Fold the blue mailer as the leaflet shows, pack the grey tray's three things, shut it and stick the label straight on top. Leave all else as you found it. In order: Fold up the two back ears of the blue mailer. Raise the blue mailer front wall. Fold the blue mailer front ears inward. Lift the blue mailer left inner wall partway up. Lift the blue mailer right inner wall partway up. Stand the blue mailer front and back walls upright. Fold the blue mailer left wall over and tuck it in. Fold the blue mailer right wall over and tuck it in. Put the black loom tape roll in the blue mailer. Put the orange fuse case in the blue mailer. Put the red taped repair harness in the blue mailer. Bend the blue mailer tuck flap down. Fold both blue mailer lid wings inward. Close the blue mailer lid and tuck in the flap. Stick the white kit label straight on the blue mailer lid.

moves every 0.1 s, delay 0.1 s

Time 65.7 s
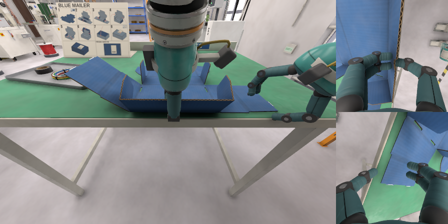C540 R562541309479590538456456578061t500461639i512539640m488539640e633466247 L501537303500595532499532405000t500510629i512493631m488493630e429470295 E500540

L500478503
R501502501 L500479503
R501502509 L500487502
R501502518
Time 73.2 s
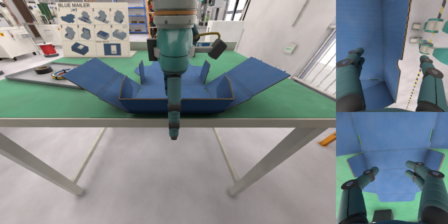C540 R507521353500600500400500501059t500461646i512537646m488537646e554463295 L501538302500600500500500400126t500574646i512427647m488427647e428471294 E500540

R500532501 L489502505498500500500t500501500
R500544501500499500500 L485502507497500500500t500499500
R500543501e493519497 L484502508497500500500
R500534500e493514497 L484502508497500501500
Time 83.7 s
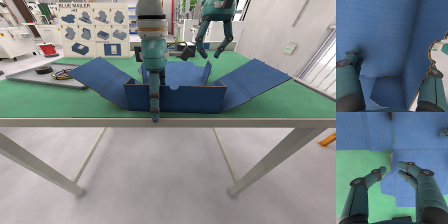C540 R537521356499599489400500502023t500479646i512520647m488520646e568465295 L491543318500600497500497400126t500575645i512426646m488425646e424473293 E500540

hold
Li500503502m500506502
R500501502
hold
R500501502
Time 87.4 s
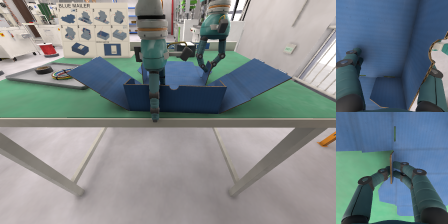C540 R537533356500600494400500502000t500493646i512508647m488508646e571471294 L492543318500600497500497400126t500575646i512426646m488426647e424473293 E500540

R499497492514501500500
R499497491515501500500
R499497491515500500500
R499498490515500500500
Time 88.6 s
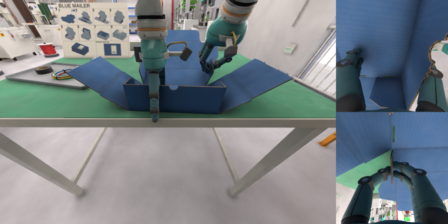C540 R536530347502588547400500504000t500493646i512508647m488508646e600473283 L491543318500600497499497400126t500575646i512426647m488426647e423473293 E500540

R498502484497502500500t500516492m500489495
R497504482496502500500e501497500 Li500502501
R498507481494501500500e501498500 Lt500499500
R499510481493500499500t500515492m500491496
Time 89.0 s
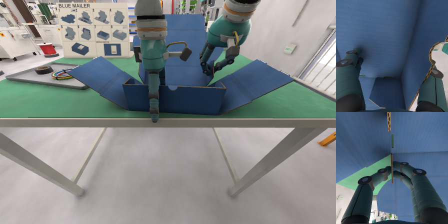C540 R535530340502590543400499507000t500493646i512508647m488507646e601472283 L491543318501600497499497400126t500575645i512426647m488426646e423473293 E500540

R499512483493500500500
R499510490495499500500t500514493 Lm500507503
R500506496 Lt500499501
Rm500491497
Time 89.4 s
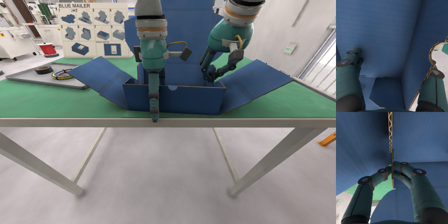C540 R535533336502592539400499506000t500493645i512508647m488508645e602473283 L491543318501600497499497400126t500575645i512427647m488426647e423473293 E500540

Lt500498501
R500504499499501499500t500517492i500482491m500489496
R499507496504503499500t500521489i500479489m500485494
R498509493509505499500t500521488i500478488m500485493 Li500501501
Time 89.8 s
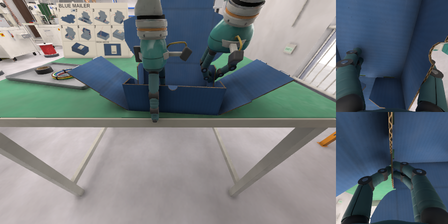C540 R535533335503591542400500508000t500493645i512508647m488508646e602474282 L491543318501600497499497400126t500574646i512426647m488426647e423473293 E500540

R497510491512506498500
R496510492512507497500
R495509494511508497500
R495508495511508497500 Lt500498501
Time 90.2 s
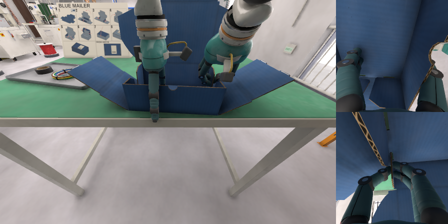C540 R534535333511580558402500519000t500493645i512507647m488508646e599479283 L491543318501600497499497400126t500574646i512426647m488426647e423473293 E500540

R494508496511508497500 Li500501500
R495507497510508497500
R496506498506505498500
hold
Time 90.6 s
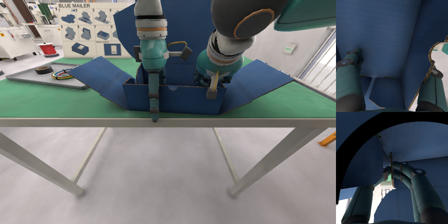C540 R532537332520570568404500529000t500493645i512507647m488508646e594485284 L491543318501600497499497400126t500573646i512426647m488426647e423473293 E500540

hold
hold
L496496499t500501500i500509500m500511501
L494483497i500512500m500513500
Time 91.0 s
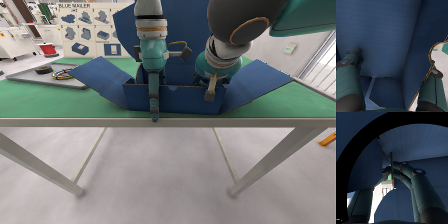C540 R532537332520570568404499529000t500493645i512507647m488508646e593485284 L491542318500600496499496400126t500573646i512429647m488430648e423472293 E500540

L493467496t500501499i500511499m500510499
Ri500478487m500485494 L490457496i500510500m500509499
L484457498500501500500t500497500i500500501m500499500
L477462501502502500500t500491502i500503501m500502501e478475494
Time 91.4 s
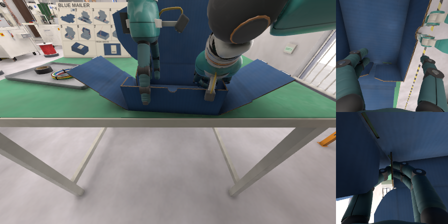C540 R532537332520570569404499529000t500493645i512507647m488508646e593485284 L486525316500600495499495400115t500573646i512441647m488442647e417464292 E500540

L468472505505503500500t500493500i500504500m500504500e470478489
L460481509508505500500t500488499i500502499m500503499
L456487510509506500500t500489499i500502499m500503499
L455490510509505500500t500497500m500501500
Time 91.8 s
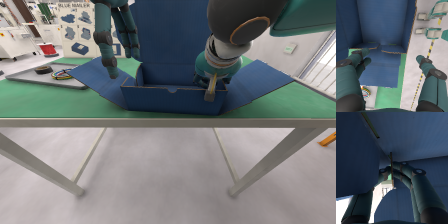C540 R532537332520570569404499529000t500493645i512507647m488508646e593485284 L469515320501600506492506400099t500560646i512444647m488444647e402456286 E500540

L454494510509504501500t500498501i500506501m500505501
L454500508508504501500t500498499i500502500m500501500
L454506506506503501500t500496499
L454509505505502502500t500498500i500501500m500501500
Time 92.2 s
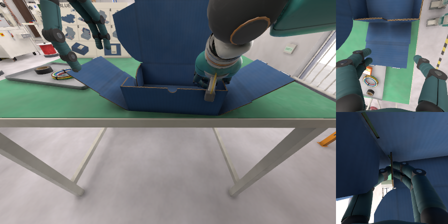C540 R532537331520570569404499529000t500493645i512507647m488508646e593485284 L451514323501599517487517402094t500557646i512447647m488447647e389455277 E500540

L454510505505501502500t500494501i500505500m500505500e474496472
L457509504505501501500t500499500i500499500m500499500e477495473
L473506502503501501500m500498500e486497483
hold
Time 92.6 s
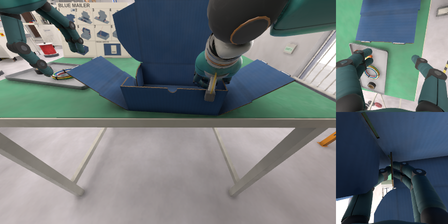C540 R532537331520570568404500529000t500493645i512507647m488507646e593485284 L432517325499597524484524404090t500554646i512447647m488447647e376453264 E500540

hold
hold
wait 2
Ri500477487 L500501501
hold
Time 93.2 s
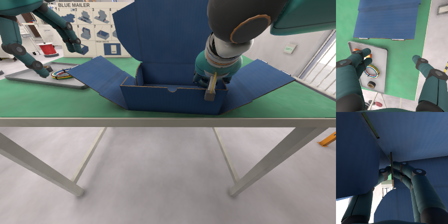C540 R532536331520570569404499529000t500493645i512507647m488508646e593485284 L432517325499597524484524404092t500555646i512446647m488446647e376453264 E500540

hold
L500501500
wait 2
R498503501499504500500
R497503502499508500500
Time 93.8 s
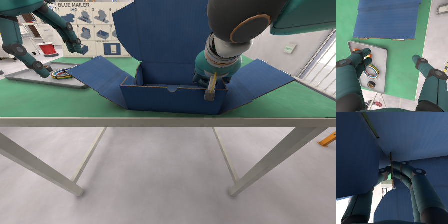C540 R532536331521570568404499530000t500493645i512507647m488508646e592485284 L432517325499597524484524404092t500555646i512446647m488446647e376453264 E500540

hold
R499503501
hold
hold
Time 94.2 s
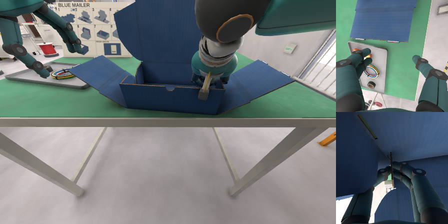C540 R531536332524570567406499535000t500493645i512507647m488508646e590486285 L432517325499597524484524404092t500555646i512446647m488446647e376453264 E500540

L503520505500498499500
L508535508500496497500
Rt500520489i500477486m500486494 L515519505499500494500
L520492501499505491500
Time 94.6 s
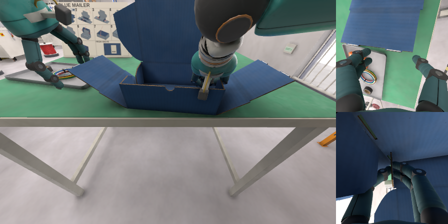C540 R531536332525570567406499535000t500493645i512507647m488508646e590486285 L436526327503597524488524404092t500555646i512446647m488446647e378458266 E500540

L521481498501510490500
L519483498502514490500
L516488500503516492500
L512492501504517494500
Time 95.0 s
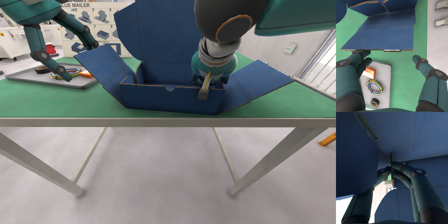C540 R531536332525570567406499535000t500493645i512507646m488508646e590486285 L444519327521595524473529408092t500555646i512446647m488446647e376457264 E500540

L511494502504517496500
L510496502505517497500
L509498503506518498500
L508499504507517499500
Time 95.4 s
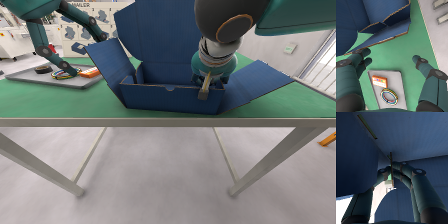C540 R531536332525570567406499535000t500493645i512507646m488508646e590486285 L449516327532592524451538421092t500555646i512446647m488446647e376458264 E500540

L508500504507517499500
L507500504507517499500e501501501
L507501505508517500500i500500499
L507501506509516500500
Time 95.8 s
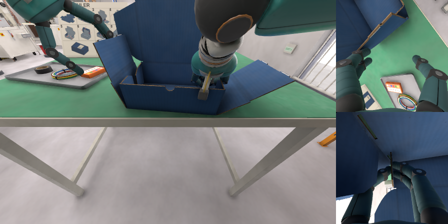C540 R531537332525570567406499535000t500493645i512507646m488508646e590486285 L452516329539589525436545438092t500555646i512446647m488446647e376459264 E500540

L507502506508516499500
L507502507508516499500
L507502507509516500500
Ri500476485 L506502507509516500500
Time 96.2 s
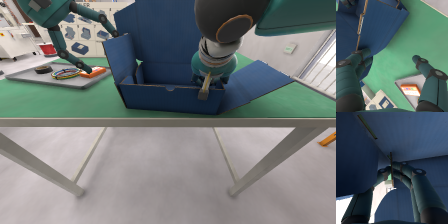C540 R531537332525570567406499535000t500493645i512507646m488508646e590486285 L456517332547585525422553465092t500555646i512446646m488446647e377462265 E500540

L507501507509516500500
L508501507510516501500i500499501
L508502508511515501500
L508501507510513500500
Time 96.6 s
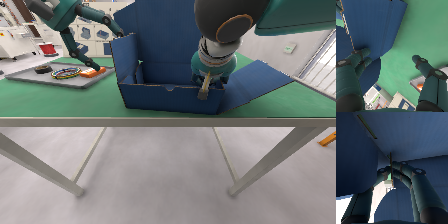C540 R531537332525570567406499535000t500493645i512507646m488508646e590486285 L459517336552581526417556493092t500555646i512446647m488446647e378466266 E500540

L510501503506505497500
L510502498503495493500
L511503495501489491500
L512504495500486491500e495501493
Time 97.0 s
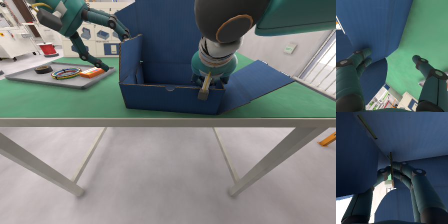C540 R531537332525570567406499535000t500493645i512507646m488507646e590486285 L464518336558575533422563495091t500555646i512448647m488446647e377468265 E500540

L515506494501485492500e498502496
L517507494503486493500t500496500i500502500m500503500e500508498
L519509494505488496500t500495500i500503500m500504500e503517501
L519508496507490499500i500503500m500504500e506523504
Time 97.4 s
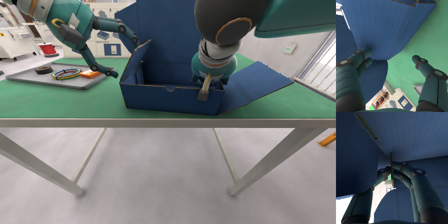C540 R531537332525570567406499535000t500493645i512507646m488507646e590486285 L470521333556567548431570482086t500552646i512451647m488448647e377472264 E500540

L515506498507493500500t500497500m500504500e507521504
L510505500505495501500t500494500i500504500m500504500
L508503501504496502500t500498500i500504500m500504500
L507505500503497503500t500498500i500505500m500504500
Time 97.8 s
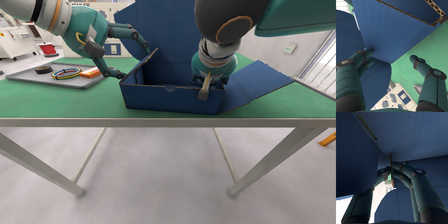C540 R531537332525570567406499535000t500493645i512507646m488507646e590486285 L475523333551563558432571482077t500547646i512454647m488453647e380480265 E500540

L506505501504499505500t500498500i500503500m500505500
L504504501505500506500t500497500i500505500m500505500
L503504502506500507500t500497500m500505500
L504506502506500509500t500497500
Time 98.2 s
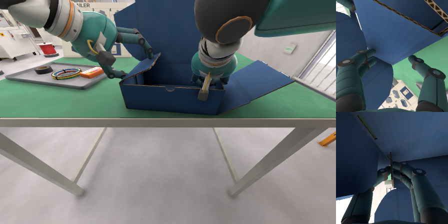C540 R531537332525570567406499535000t500493645i512507646m488507646e590486285 L477524334545562564427567487070t500545646i512457647m488458647e382484267 E500540

L504507502508502511500t500496500
L504507503510503514500t500496500i500504500m500503500
L503508502508503516500t500489499i500510499m500509499
L503508502507502517500t500487498i500512499m500511499
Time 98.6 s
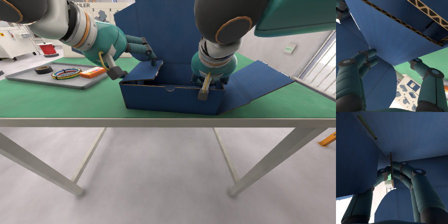C540 R531537332525570567406499535000t500493645i512507646m488507646e590486285 L478527334536562570414552498061t500539646i512460647m488463647e387486271 E500540

L502508502505501516500t500487498i500513499m500511499
L502507501503500514500t500492499i500509499m500506499
L502507500503500512500t500487498i500513498m500509498
L501507500502500510500t500487498i500513498m500509499
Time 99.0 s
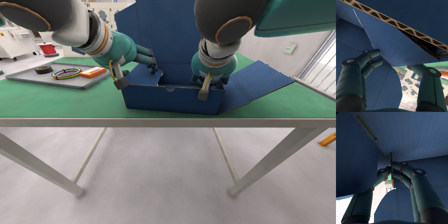C540 R531537332525570567407499536000t500493645i512507646m488507646e590486285 L478530335522563574405531501043t500531644i512468646m488474645e393487276 E500540

L501507500501500509500t500486497i500514498m500509499
L501507500501500508500t500486497i500514498m500508499
L502507501501501507500t500485496i500514497m500507498
L502507501500501506500t500485496i500514496m500507498
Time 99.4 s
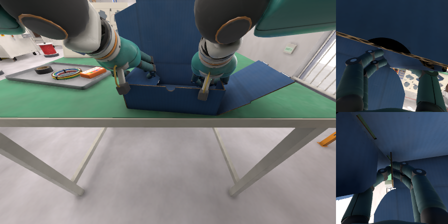C540 R531537332525570567407499536000t500493646i512507646m488507646e590486285 L477532335513564576402519502026t500523643i512476646m488484644e397487278 E500540

L501506500500501505500t500485496i500514497m500507499e505497504
L501506500500501503500t500486496i500513497m500506499
L501505500500501502500t500485496i500512497m500507499
L501505500499501503500t500485495i500511497m500509497
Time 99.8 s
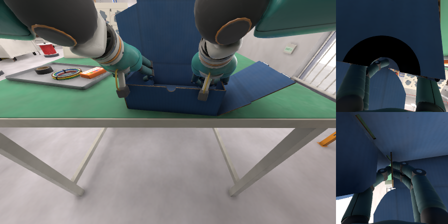C540 R531537332525570567407499536000t500493646i512507646m488507646e590486285 L476533336509563577401512503014t500518642i512485644m488488643e398486279 E500540

Rt500520490i500475484m500487494 L501505500499502503500t500485495i500510497m500510496
L501506500499502502500m500511496
L500506500499502502500
L499507501499502502500t500486495m500511496
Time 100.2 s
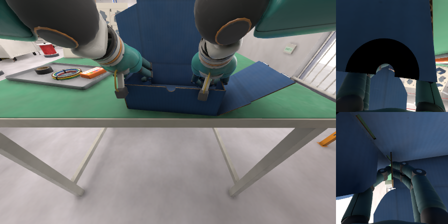C540 R531537332525570567407499536000t500493646i512507646m488507646e590486285 L476534336508564577400507505012t500516643i512485645m488489643e398485280 E500540

L498508501499502502500
L498508501499502502500i500510497
L498508501
hold
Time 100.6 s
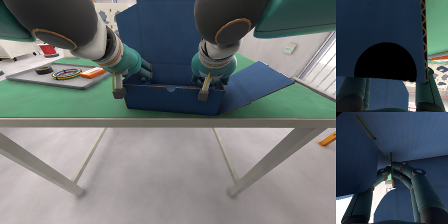C540 R531537332525570567407499536000t500493646i512506646m488507646e590486285 L475534336509563577400505508012t500516643i512485645m488489643e398485280 E500540

hold
Lt500487496m500512495
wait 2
Lt500491496i500509497m500509496
Lt500497499i500503499m500503499
Lt500501500i500499500m500499500
Lt500501500i500499500m500499500
L498506502499500501500
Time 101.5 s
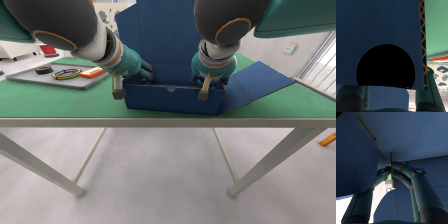C540 R531537332525570567407499536000t500493646i512506646m488507646e590486285 L475535336509564576400504508016t500517643i512482645m488486644e398485280 E500540

Li500501500m500501500
L499503501498500500500
L498505502494500503500
L497507503489500506500i500502499m500502499
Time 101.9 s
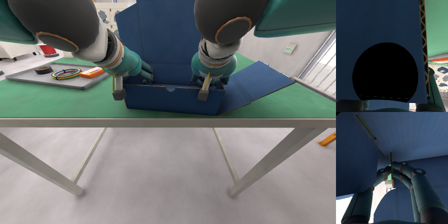C540 R531537332525570567407499536000t500493646i512506646m488507646e590486285 L475536336508567574400502508018t500518643i512481646m488486644e399484280 E500540

L497508503487500507500i500503499
L496509503487499507500m500503499
L496508502491499505500i500505499
Lt500498499m500504499
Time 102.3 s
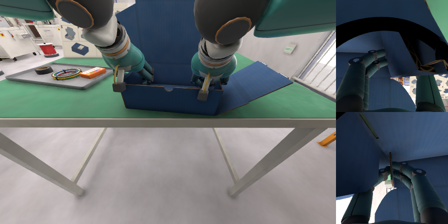C540 R531537332525570567407499535000t500493646i512506646m488507646e590486285 L475537337502578563401495509019t500519643i512480646m488485644e402480284 E500540

Lt500494499i500506499m500503500
Lt500484494i500514496m500510497
Lt500475488i500521492m500517493
Lt500477489m500518493
Lt500477489i500522492m500519493
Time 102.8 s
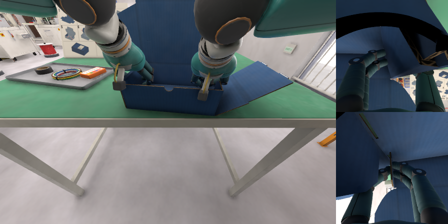C540 R531537332525570567407499535000t500493646i512506646m488507646e590486285 L475537337501578563401495509017t500516643i512480645m488485644e402480284 E500540

hold
hold
hold
L496505501498504495500
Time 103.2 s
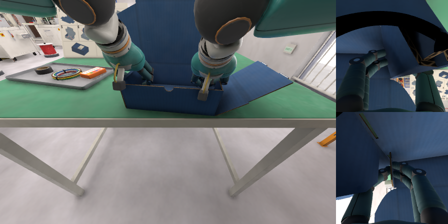C540 R531537332525570567407499535000t500493646i512506646m488507646e590486285 L475537337502578563401495509016t500516643i512481645m488485644e402480284 E500540

L495504501497508490500
L495503501497509488500
L497502500498508489500
L499502500499503497500t500481490m500520491
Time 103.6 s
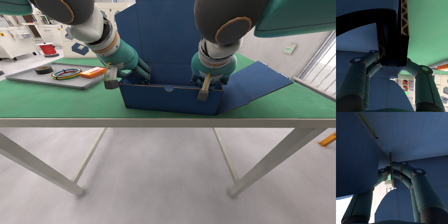C540 R531537332525570567406499535000t500493646i512506646m488507646e590486285 L474537337519578560402509520012t500513642i512482646m488486645e393479278 E500540

L501503500500497504500
L502503499500494508500t500481491i500520492m500521491
L502503499500493508500
hold
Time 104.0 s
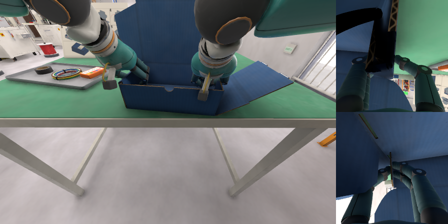C540 R531537332525570567406499535000t500493646i512506646m488507646e590486285 L474537337511578561401502515005t500511642i512489644m488490643e398480281 E500540

Rm500488495 L501503499499498501500t500480490i500512495m500517493
hold
L501503500499500500500
hold
